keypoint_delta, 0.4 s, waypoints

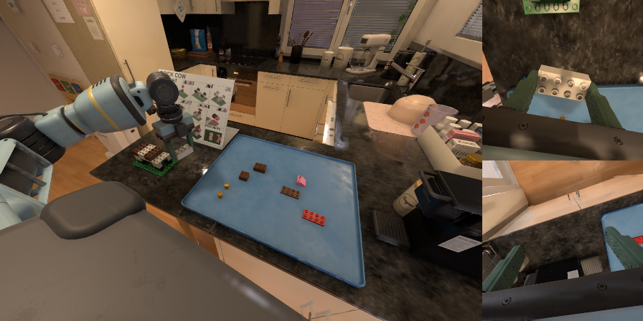R 353 217 -41, 0 100 0, -87 0 50, 110. L -206 357 438, 0 100 0, 64 0 77, 62. Base. Head 30 43. Camera 1386, 0 68 73, 100 0 0

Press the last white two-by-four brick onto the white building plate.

R500500500500500500500500500 L400500529478500504522500500 B500500500
